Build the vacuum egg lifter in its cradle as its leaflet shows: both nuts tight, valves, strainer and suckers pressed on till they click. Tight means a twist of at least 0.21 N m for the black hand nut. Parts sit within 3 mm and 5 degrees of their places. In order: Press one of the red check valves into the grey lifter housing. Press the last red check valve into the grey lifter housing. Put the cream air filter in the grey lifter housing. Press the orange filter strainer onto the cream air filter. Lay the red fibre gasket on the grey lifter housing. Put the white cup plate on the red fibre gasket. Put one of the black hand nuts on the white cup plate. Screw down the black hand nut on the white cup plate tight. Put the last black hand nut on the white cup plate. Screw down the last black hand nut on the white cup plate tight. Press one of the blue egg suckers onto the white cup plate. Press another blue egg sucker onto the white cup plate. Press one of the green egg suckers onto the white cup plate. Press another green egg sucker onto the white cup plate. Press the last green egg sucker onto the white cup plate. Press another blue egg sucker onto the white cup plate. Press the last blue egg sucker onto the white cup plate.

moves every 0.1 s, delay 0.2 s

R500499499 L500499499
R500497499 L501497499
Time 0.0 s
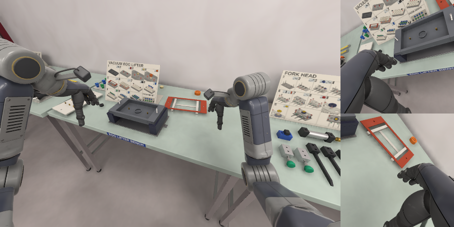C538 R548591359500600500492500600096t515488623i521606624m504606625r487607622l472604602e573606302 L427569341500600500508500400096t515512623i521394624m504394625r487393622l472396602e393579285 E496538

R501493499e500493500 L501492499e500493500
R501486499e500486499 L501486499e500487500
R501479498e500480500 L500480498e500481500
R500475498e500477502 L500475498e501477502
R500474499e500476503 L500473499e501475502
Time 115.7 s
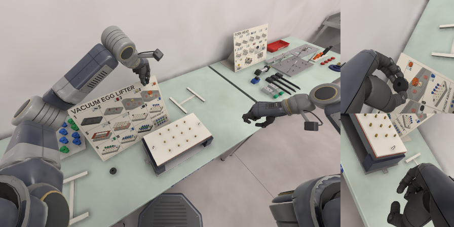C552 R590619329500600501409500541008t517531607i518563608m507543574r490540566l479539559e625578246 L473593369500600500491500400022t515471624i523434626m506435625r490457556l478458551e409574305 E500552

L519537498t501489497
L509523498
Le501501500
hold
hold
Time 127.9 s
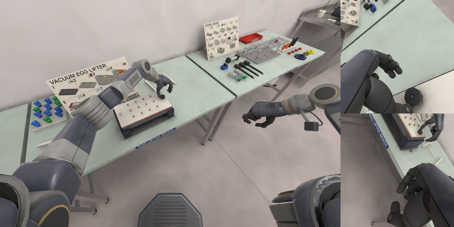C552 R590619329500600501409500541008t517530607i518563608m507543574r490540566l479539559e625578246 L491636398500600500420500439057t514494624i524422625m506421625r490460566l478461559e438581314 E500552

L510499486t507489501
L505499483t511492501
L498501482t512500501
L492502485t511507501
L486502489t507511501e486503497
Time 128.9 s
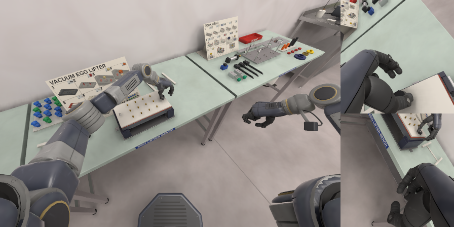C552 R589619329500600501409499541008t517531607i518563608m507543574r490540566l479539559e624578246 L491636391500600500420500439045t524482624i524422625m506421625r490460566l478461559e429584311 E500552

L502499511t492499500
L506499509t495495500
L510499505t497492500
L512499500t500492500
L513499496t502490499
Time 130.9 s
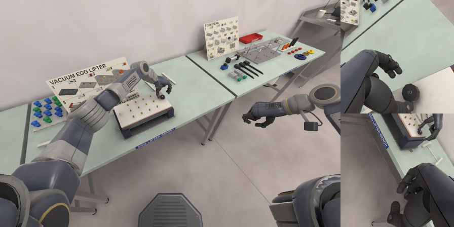C552 R590620329500600501409500541008t517530607i518563608m507543574r490540566l479539559e625578246 L489637397500600500421500439054t515491625i524422625m506421625r490460566l478461559e437582313 E500552

L513499496t501492500
L512499491t504492500e499500500
L509499486t508492500
L506499485t512495501
Lt513501501
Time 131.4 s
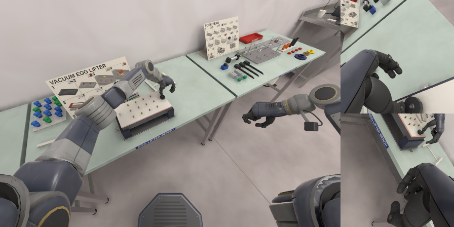C552 R590620329500600501409500541008t517530607i518563608m507543574r490540566l479539559e625578245 L494637397500600500420500440048t505485623i524422625m506421625r490460566l478461559e439581313 E500552

L499501493t512507502
Lt507509501
L496501498t503509501
Lt500508501
L496500497t497508501
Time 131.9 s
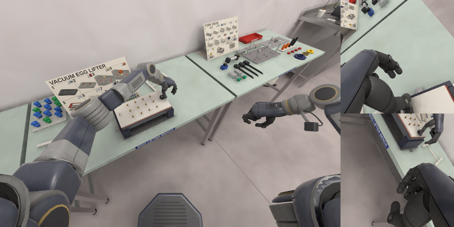C552 R589620329500600501409499541008t517530607i518563608m507543574r490540566l479539559e624578246 L496636394500600500420500440042t521479624i524422625m506421625r490460566l478461559e436583313 E500552

L494500492t495508500
L489500490t494508500
L485500491t492508500
L483500496t491507500
L485500502t491505500
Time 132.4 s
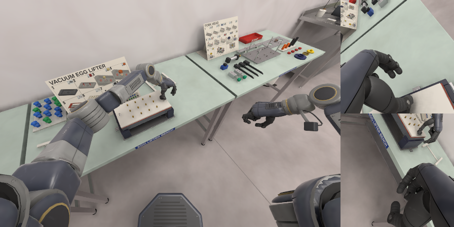C552 R589620329500600501409499541008t517530607i518563608m507543574r490540566l479539559e624578246 L495637392500600500420500439047t522483624i524422625m506421625r490460566l478461559e432584311 E500552

L488499507t492502499
L493499509t496498500
L497499510t502495500
L502499510
L505499508t503496500
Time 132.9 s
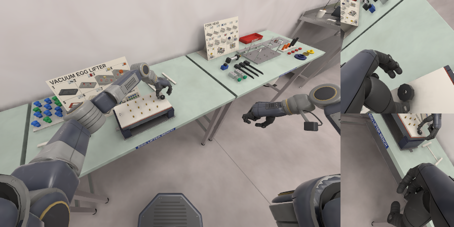C552 R590620329500600501409500541008t517530607i518563608m507543574r490540566l479539559e625578246 L489637394500600500421500439053t511490624i524422625m506421625r490460566l478461559e431584311 E500552

L510499505
L513499501t503495500
L514498496t504495500
L512498491t507494500
L510499486t509494500
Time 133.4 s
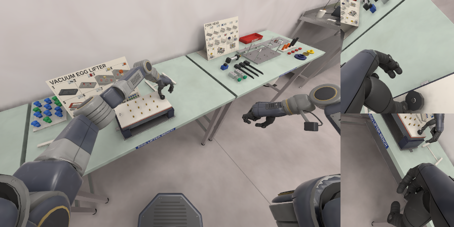C552 R590620329500600501409500541008t517530607i518563608m507543574r490540566l479539559e625578245 L492637398500600500420500439051t510488624i524422625m506421625r490460566l478461559e439581313 E500552

L506500482t513497501
L499501481t514503501e484506496
L491502484t510509502e483504496
L485501490t505511501
L484501496t500509501
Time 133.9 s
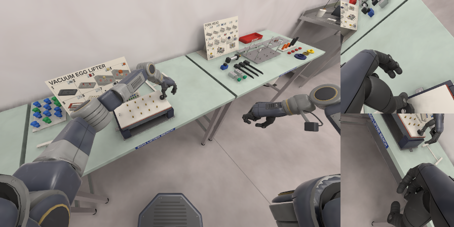C552 R589620329500600501409499541008t517530607i518563608m507543574r490540566l479539559e624578245 L496636393500600501420500440038t518475623i524422625m506421625r490460566l478461559e434583312 E500552

L485501502t498507500
L489500506t496504500
L493499509t495502500
L498499510t494499500
L502498511t493497500
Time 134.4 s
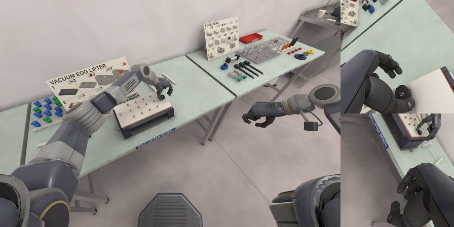C552 R590620329500600501409500541008t517530607i518563608m507543574r490540566l479539559e625578246 L489637393500600500421500439051t522488624i524422625m506421625r490460566l478461559e430584311 E500552

L505499510t493494500
L510499506t495492500
L513499501t498491500
L514498495t501492500
L512498490t504493500
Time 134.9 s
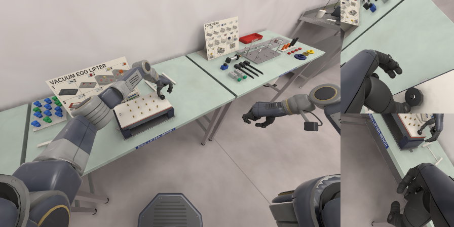C552 R590620329500600501409500541008t517530607i518563608m507543574r490540566l479539559e625578246 L491637398500600500421500439052t512489624i524422625m506421625r490460566l478461559e438581313 E500552

L509499486t507494500
L505500484t511498500
L498501483t511504501
L492502483t512509502
L486502489t507512502
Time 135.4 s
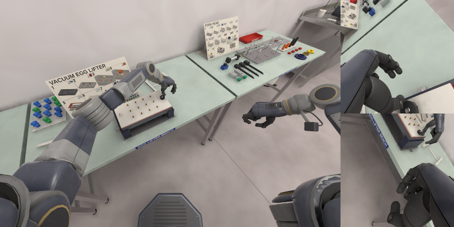C552 R589620329500600501409499541008t517530607i518563608m507543574r490540566l479539559e624578245 L496636394500600501420500440036t510473622i524422625m506421625r490460566l478461559e435583312 E500552

L483503494t503515502e489502497
L483502501t498513501e494497500
L487500506t496509500
L490500510t494505500
L497499511t494501500
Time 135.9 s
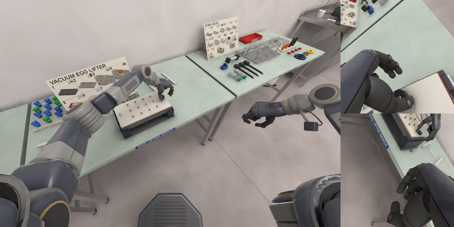C552 R589619329500600501409499541008t517531607i518563608m507543574r490540566l479539559e625578246 L491637391500600500420500439049t524486625i524422625m506421625r490460566l478461559e429584311 E500552

L502498511t494497500
L506499508t497494500
L510499504t498492500
L512499501t501492500
L513499496t503491500
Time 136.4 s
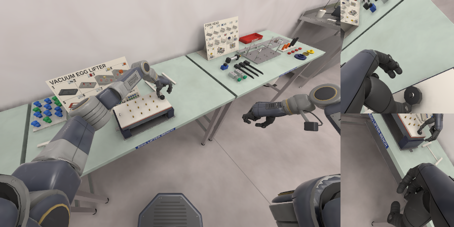C552 R590620329500600501409499541008t517530607i518563608m507543574r490540566l479539559e625578246 L490637397500600500420500439054t513491625i524422625m506421625r490460566l478461559e436581313 E500552

L506499488t506489500
L487499477t509488500
L476498472500493499500t513488500
L483499478499478500500t514495500e468518484
L495499490499465500500t508498500e493522487
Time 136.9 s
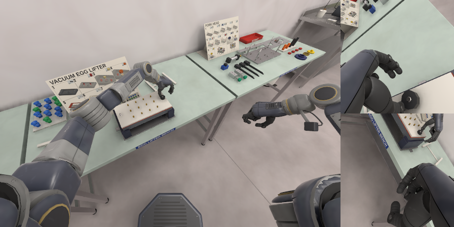C552 R590620329500600501409500541008t517530607i518563608m507543574r490540566l479539559e625578245 L490637394499600501420500440046t506483624i524422625m506421625r490460566l478461559e432583311 E500552

L500500498500458500500t499504500e512528489
L500500500500454500500t496506501e525529491
L499500500500451500500
L498500500500450501500
L498499499501462501500t499501500
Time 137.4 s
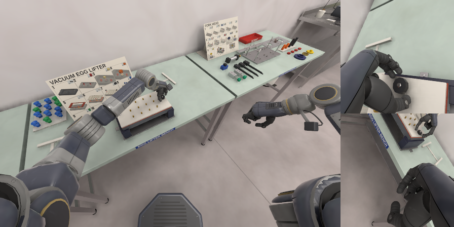C552 R590619329500600501409499541008t517530607i518563608m507543574r490540566l479539559e625578246 L486637390500600500471500404045t517482624i524422625m506421625r490460566l478461559e429597304 E500552

L499498498501482501500
hold
L498499499
hold
hold
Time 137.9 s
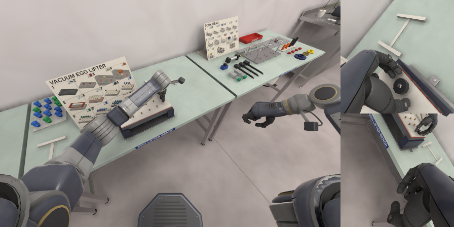C552 R589619329500600501409499541008t517530607i518563608m507543574r490540566l479539559e624578246 L486637390500600500523500403048t515485625i524422625m506421625r490460566l478461559e438597306 E500552

Lt500494500i500505500m501504500
Lt500487500i500512500m501511500
Li500512500m500511501
Lt500488500i500512500m500512500
Lt500501500i500506500m500505500
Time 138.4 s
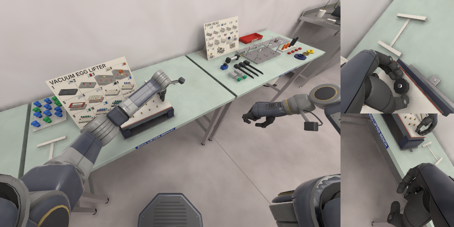C552 R589620329500600501409499541008t517530607i518563608m507543574r490540566l479539559e624578246 L486637390499600500523500403032t515476625i524430626m507429625r490460566l478461559e438597306 E500552

Li499501499m500506499
Lt501487496i498507497m500504498r500500499l501500499
Lt502476493i498511497m499507497r500500497l501500497
L499499498500505500500t502473491i498513496m499508496
L499499499500524500500t502478493i498511497m500506497r500500497l501500497
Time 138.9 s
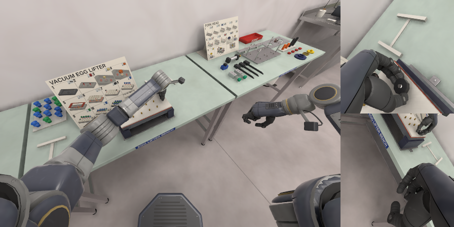C552 R589620329500600501409499541008t517530607i518563608m507543574r490540566l479539559e624578246 L486637390499600500523500403022t515474624i524435625m506437625r490460565l479461559e438597306 E500552

L499500500500543500500i498512496r500500497
L499499500500548499500t501477493i498514496m500507497l500500498
L500499500500546499500t499474491i498516495m500509497r500500497l500500498
L500499500501532499500t498473490m500509496l500500498
L501499499501514499500t496474490m500508497r500499497l500499498e497495502
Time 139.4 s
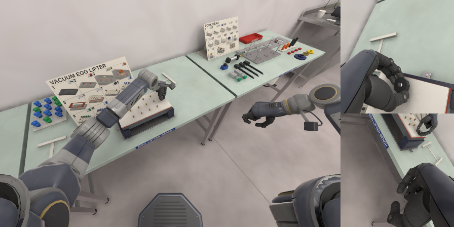C552 R590619329500600501409500541008t517530607i518563608m507543574r490540566l479539559e625578246 L486637390499600500464499407020t519472624i524435626m506438624r490460561l479461555e431598304 E500552

Lt494474491m500507497l500499498
Lt493475491i498515495r500499498
L500499499500501500500t492476491i498514495m501506497r500499499l500499499
L500499499500513500500r500499499l500499499e500493505
L500500499500530501500t491477492i499514496r500499499
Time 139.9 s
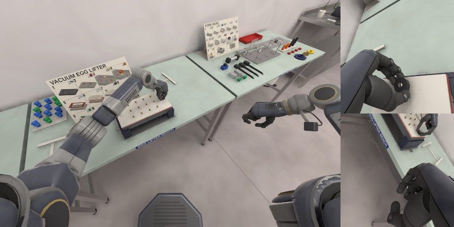C552 R590620329500600501409499541008t517530607i518563608m507543574r490540566l479539559e625578246 L486637390500600500446500416020t520472624i524435626m505438624r490459557l478459552e429597304 E500552

L500499499500530500500r500499499
L500499499500517500500t491476491r500499499
hold
Lt489476491i498511496r499499500
hold
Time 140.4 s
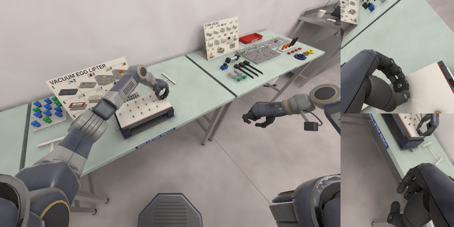C552 R589620329500600501409499541008t517530607i518563608m507543574r490540566l479539559e625578246 L486637390500600500421499439020t520472624i525437626m506438624r490458556l478459551e430592307 E500552

Lt495488497i499506498m500503499
Lt501500500i500500501m500501500r501500500
Lt500502500i500499500m500499500
Lt499502500i500497500m500497500
Lt498503500i500496500m500496500
Lt497507500i500491500m500492501r500501502l500501501
Lt495510500i500490500m500490501r499501502l501503503
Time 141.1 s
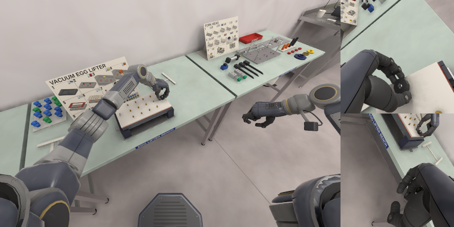C552 R589620329500600501409499541008t517530607i518563608m507543574r490540566l479539559e624578246 L487637390500600500420500439025t522475625i525434626m506436624r491457556l478459551e431592307 E500552

Lt495506499r499502506l501502505
Li499497500m500495500r500501504
Lt498499500l500500502
Lr500500502l500500502
hold
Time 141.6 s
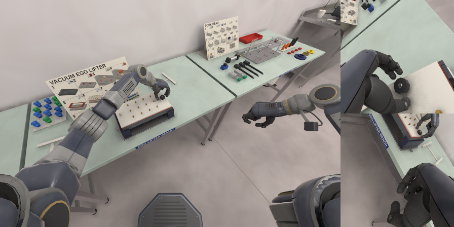C552 R589620329500600501409499541008t517530607i518563608m507543574r490540566l479539559e625578246 L486637390499600500420499440044t516483624i524424626m506424625r490459562l479461556e431592307 E500552

Lr500500502
L499500497r500500502l500500502
L499501496500490500500r500500502e499510494
L499501497500471500500r500500502e504524487
L499499499501458500500e513529484
L500499499501454500500
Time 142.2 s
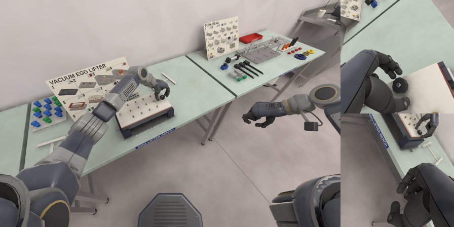C552 R589619329500600501409499541008t517530607i518563608m507543574r490540566l479539559e625578246 L486637389499600500428499431044t515483625i524424626m506424625r490459565l478461559e430594306 E500552

L499500499500452500500
L500500499500451500500
L499499499501455501500
L499499499501472501500
hold
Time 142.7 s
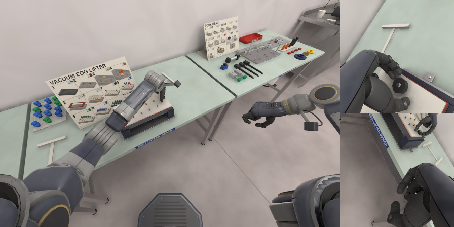C552 R589620329500600501409499541008t517531607i518563608m507543574r490540566l479539559e625578246 L486637390501600500507500400044t515483625i524424626m506424625r490459566l478461559e438603302 E500552

hold
hold
L499499499500500500500
Lt500495500i500506500m500505500
Lt500488500i500513500m500512500
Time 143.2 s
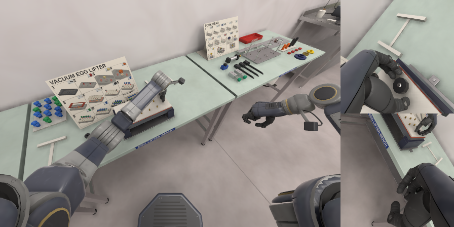C552 R589619329500600501409500541008t517530607i518563608m507543574r490540566l479539559e625578246 L486637390500600500523500403044t515483625i524424626m506424625r490459566l478461559e443602303 E500552

Lt500488500i500514500m500512500
Lt500489500i500507500m500510500
L499500499500505500500t500500499i500503499m500501500
L499500499500524500500t501489496i499508497m500504497r500500499l501500499
L499500499499543500500t502481494i498511497m500508496r500500497l501500497
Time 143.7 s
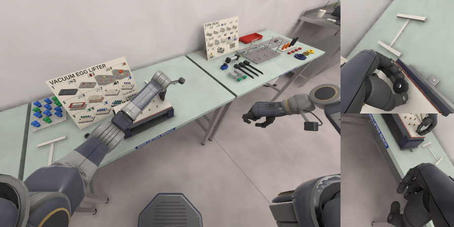C552 R589620329500600501409499541008t517530607i518563608m507543574r490540566l479539559e624578246 L486637390500600500520500402023t515474625i524435626m506435626r490459566l478461559e442602303 E500552

L498500499500549500500t502475491i498513496m500511495e476498498
L498500499501547499500t498472490i498515495m500511496r500500497l501500497
L499499499501532499500t494473490m500509496r500500497
Lt490473490i498517494m500507497l500499498
Lt490474490m500505497r500500497l500500498
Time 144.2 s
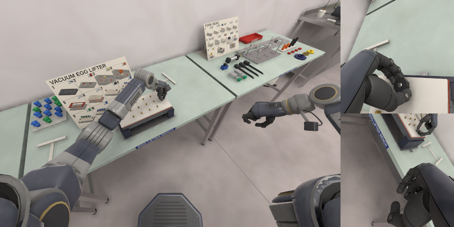C552 R590619329500600501409500541008t517530607i518563608m507543574r490540566l479539559e625578246 L486637390500600501451500413019t523471624i523435626m506439624r490460562l479461556e434602302 E500552

Lt489475491m500504498l500500498
Lt492479493i499515495m500504498l500500498
Lt496491498i500506499m500502500r500499500l500499500
Lt501500500i500499500m501500500r500500501l500500501
Lt501502500i500498500m500498500
Lt500503500i500497500m500497500
L501499498500501500500t500504500i500497500m500496500
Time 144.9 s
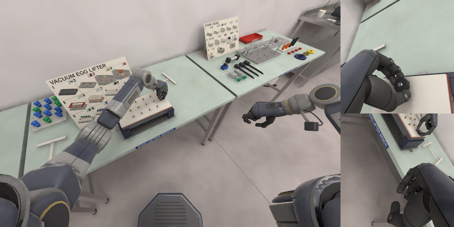C552 R590619329500600501409500541008t517530607i518563608m507543574r490540566l479539559e625578246 L486637390500600501447501415021t522472624i523433626m506439624r491459559l479460553e433601302 E500552

Lt497510500i500491499m500487500r500500502l500500502
L500499498t495510500i500491499m501483500l500500503
Lt494507500m501488501l500500503
Lm500496501r500500502l500500504
L498499499t497501500l500500502
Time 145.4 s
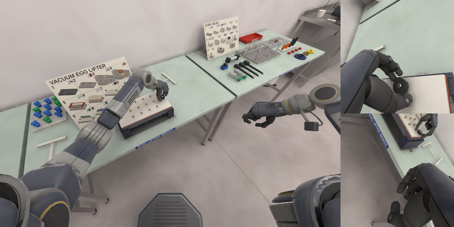C552 R589619329500600501409499541008t517530607i518563608m507543574r490540566l479539559e624578246 L486637390500600501446500416042t520482624i523424625m506425624r491460562l479461556e433601302 E500552

L496490498m500501500r499500502l500500502
L493477496r499500502
L481473490500495500500r500500502
L466477483499489500500r500500502
L459483479499485500500
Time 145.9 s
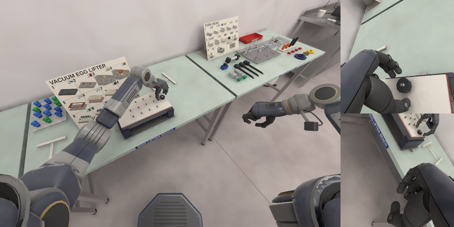C552 R589619329500600501409499541008t517530607i518563608m507543574r490540566l479539559e625578246 L485633389500600501446501416048t515485624i523421625m506421625r490460564l478461559e432600302 E500552

L457486479500482500500
L457490479500481500500e481511481
L457493479499481500500e482510481
L457497479499481500500
L456500479499481500500
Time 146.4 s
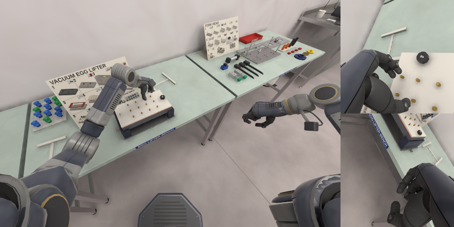C552 R590619329500600501409499541008t517530607i518563608m507543574r490540566l479539559e625578246 L465623379500600501472501404048t515485624i523421625m506421625r490460566l478461560e421606293 E500552

L456503479500481500500
L456505479500481501500
L457508478499481501500
L457510479499481500500
L458511479500481500500e497511477
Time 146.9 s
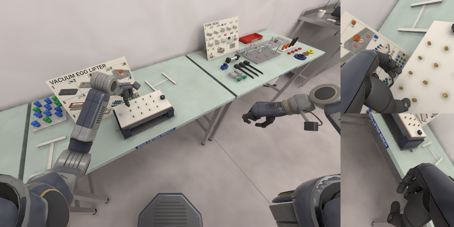C552 R590619329500600501409499541008t517530607i518563608m507543574r490540566l479539559e625578246 L442624368500600501507501400048t515485624i523421625m506421625r490460566l478461560e416614281 E500552

L459512480500481500500
L459514480500481501500
L459516480499481501500
L460517480499482500500
L460518480500482500500
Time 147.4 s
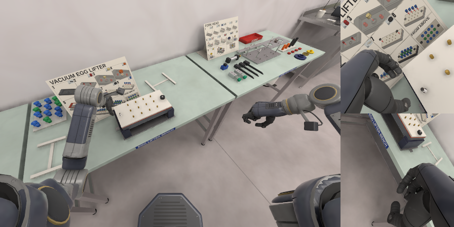C552 R590619330500600501409499541008t517531607i518563608m507543574r490540566l479539559e625578246 L419630357500600501542501409048t515485624i523421625m506421625r490460566l478461560e416621268 E500552

L461519481500481500500
L461520481500481500500
L461521481500481501500e505505486
L461523480500482501500e504504487
L463522481500488500500
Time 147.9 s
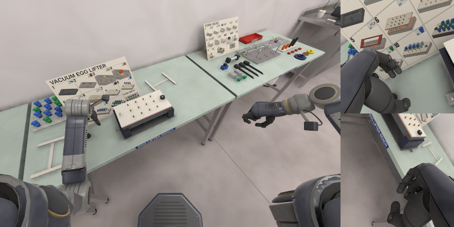C552 R590619330500600501409500541008t517530607i518563608m507543574r490540566l479539559e625578246 L398641347500600500571500430048t515485624i523421625m506421625r490460566l478461560e421626258 E500552

L467521483
L478513489
hold
L499500499
hold
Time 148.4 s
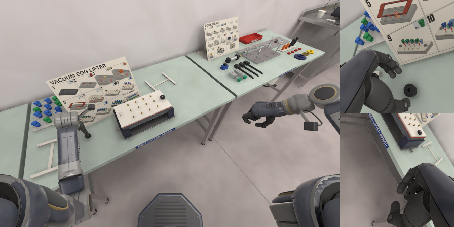C552 R590619330500600501409500541008t517530607i518563608m507543574r490540566l479539559e625578246 L380652338500600500582500443048t515485624i523421625m506421625r490460566l478461560e423628252 E500552

hold
hold
L500510498
L500522497
L500526498
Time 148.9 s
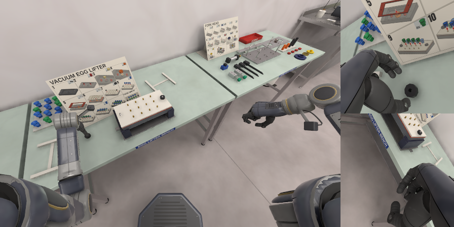C552 R590619330500600501409500541008t517531607i518563608m507543574r490540566l479539559e625578246 L380652338500600500582500443048t515485624i523421625m506421625r490460566l478461560e424628252 E500552

L500524499t500496500i500504500m500504500
L499516499t500488500i500512500m500512500
L499507499t500488500m500512500
Lt500489500i500512500m500512500
Lt500497500i500505500m500505500
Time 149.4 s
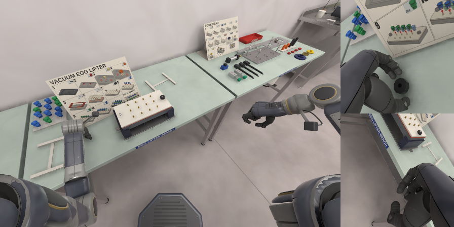C552 R590619330500600501409500541008t517530607i518563608m507543574r490540566l479539559e625578246 L380663338500600500582500443039t515480624i523426625m506426625r490460566l478461560e427630250 E500552

Lt500500499i500500499m500500499
Lt501492498i500502499m500502499r500500499l501500499
L501498499t501484495i499506498m499506497r500500497l501500497
L505489501500501500500t502481495i499509498m499509497
L511480503500502500500r500500497l501500497
